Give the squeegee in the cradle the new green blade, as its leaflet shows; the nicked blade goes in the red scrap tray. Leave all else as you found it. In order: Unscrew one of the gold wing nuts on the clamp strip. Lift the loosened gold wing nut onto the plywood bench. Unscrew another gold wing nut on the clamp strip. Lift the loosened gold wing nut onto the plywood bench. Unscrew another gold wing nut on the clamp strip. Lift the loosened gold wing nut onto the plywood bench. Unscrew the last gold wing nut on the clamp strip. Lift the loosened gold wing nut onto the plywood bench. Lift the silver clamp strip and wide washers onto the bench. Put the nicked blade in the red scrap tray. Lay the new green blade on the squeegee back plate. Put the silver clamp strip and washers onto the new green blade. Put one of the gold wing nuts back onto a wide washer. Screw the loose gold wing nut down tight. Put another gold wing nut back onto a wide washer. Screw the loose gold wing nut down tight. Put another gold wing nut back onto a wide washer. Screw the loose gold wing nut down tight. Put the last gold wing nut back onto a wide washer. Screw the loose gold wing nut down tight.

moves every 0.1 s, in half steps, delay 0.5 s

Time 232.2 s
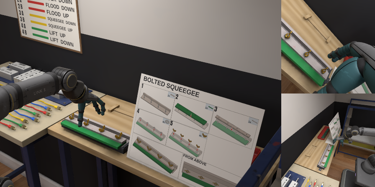C527 R455658519500600500559500580081t513490603i517587605m504589606e398611432

hold
hold
hold
hold
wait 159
done
